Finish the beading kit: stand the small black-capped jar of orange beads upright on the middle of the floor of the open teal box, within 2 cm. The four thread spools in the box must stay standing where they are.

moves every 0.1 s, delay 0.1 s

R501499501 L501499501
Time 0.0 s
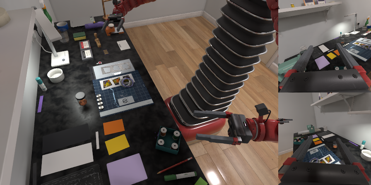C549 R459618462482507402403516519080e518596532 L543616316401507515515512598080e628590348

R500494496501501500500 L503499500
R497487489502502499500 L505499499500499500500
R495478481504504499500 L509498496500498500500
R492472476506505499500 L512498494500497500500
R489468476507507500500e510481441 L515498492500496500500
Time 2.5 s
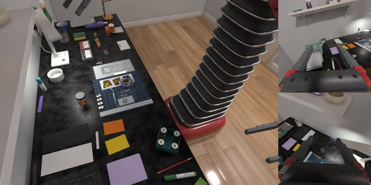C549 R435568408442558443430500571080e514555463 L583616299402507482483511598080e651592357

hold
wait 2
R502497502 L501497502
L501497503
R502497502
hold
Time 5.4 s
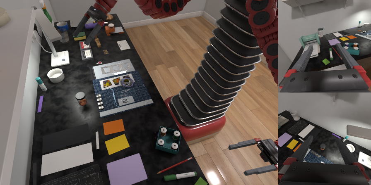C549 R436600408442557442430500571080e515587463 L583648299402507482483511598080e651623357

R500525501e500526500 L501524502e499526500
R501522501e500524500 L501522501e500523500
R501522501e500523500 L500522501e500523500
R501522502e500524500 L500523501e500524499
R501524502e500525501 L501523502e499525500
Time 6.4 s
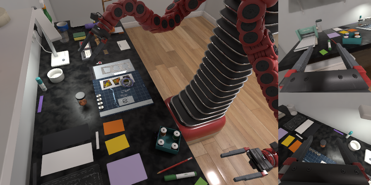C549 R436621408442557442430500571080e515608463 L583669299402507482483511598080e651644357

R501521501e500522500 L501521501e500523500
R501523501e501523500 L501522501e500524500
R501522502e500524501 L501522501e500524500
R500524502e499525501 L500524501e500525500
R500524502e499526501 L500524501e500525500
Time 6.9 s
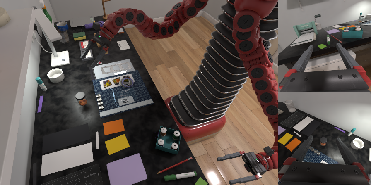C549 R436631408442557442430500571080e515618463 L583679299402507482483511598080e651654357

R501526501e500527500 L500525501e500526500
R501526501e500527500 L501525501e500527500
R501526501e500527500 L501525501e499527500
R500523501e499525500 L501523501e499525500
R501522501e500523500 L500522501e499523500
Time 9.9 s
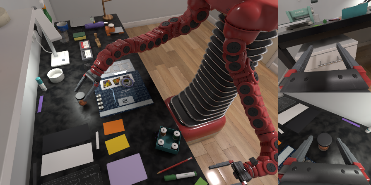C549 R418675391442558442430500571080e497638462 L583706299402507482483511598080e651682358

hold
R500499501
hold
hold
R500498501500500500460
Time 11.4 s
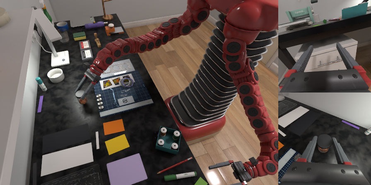C549 R421668390442557442429501571050e500639459 L583706299402507482483511598080e651682358

R549467475500494500500
R556473471500492500500
R560478468500490500500
R562484467500489500500
R564487466500488500500
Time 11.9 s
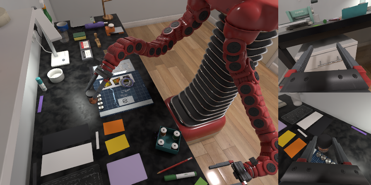C549 R441658379448557437423500564050e510641452 L583706299402507482483511598080e651681357

R564489467500487500500
R566492467500487500500
R565493467501487500500
R566494466501486500500
R566495467501486500500
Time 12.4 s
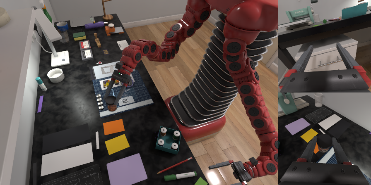C549 R470654364461557428412500548050e527643441 L583706299402507482483511598080e651681357

R566497467500486500500
R565498468500487499500
R565499468500487499500
R566500468500488500500
R565502469499488500500
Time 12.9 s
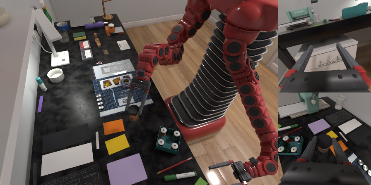C549 R498654350476557422405500530050e541643434 L583706299402507482483511598080e651681357

R564503469499489500500
R562503470500490500500
R557504473500491500500
R552505476500492500500
R544507480
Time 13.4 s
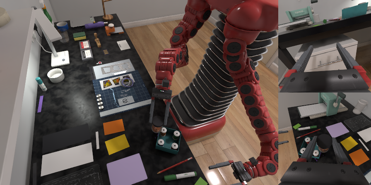C549 R521656338486558419401500517050e551643429 L583706299402507482483511598080e651681358

R535507485499497500500
R524506490
R514503495
hold
hold
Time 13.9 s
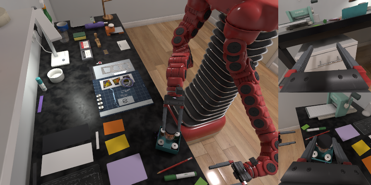C549 R533659332489557419401500513050e559645427 L583706299402507482483511598080e651681358

hold
R501505501
R501512501
R501520501
R501524502
R501525502
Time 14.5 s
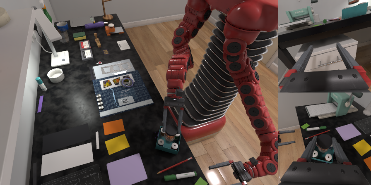C549 R533662332489557418401500513050e560647427 L583706299402507482483511598080e651681358

R501523501
R500519501
R500516501
R501513502
R501510502
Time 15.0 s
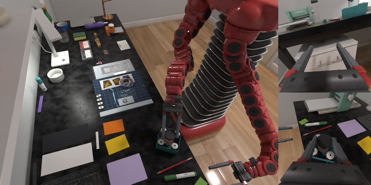C549 R533673332489557418401500513050e562654428 L583706299402507482483511598080e651681358

R501506501
hold
hold
R500500501500500500530
hold
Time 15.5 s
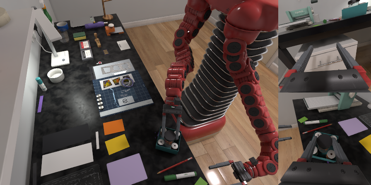C549 R533675332489557418401500513050e562655429 L583706299402507482483511598080e651681358

hold
hold
hold
hold
R501497501
R501491504
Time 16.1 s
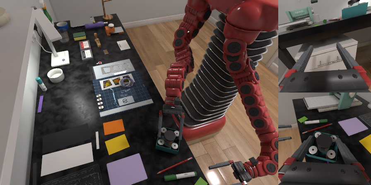C549 R533675332489557418401500513080e562655429 L583706299402507482483511598080e651681358

R501484507
R502475513
R502468517
R503461521
R505460524
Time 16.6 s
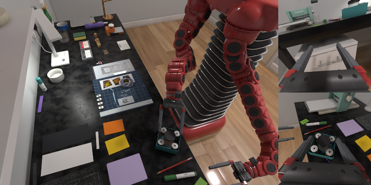C549 R534667336489557418401500513080e564653429 L583706299402507482483511598080e651681357

R504460525e510483498
R504465525e509483499
R504471522e507482499
R503476519e508484501
R503485512
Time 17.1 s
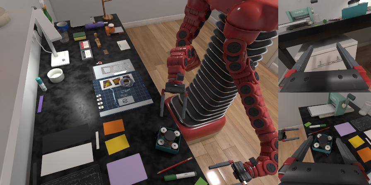C549 R535653346489556418401500513080e569646429 L583706299402507482483511598080e651681358

R501491507
hold
hold
R501499501
hold
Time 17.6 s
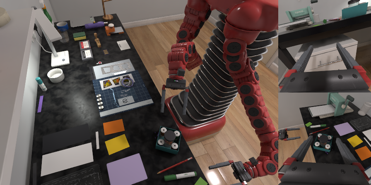C549 R535650348489557418401500513080e570643430 L583706299402507482483511598080e651682358

hold
hold
hold
hold
hold
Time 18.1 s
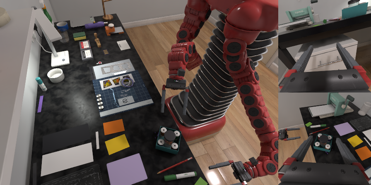C549 R536650348489557418401500513080e571643429 L583706299402507482483511598080e651682358

done
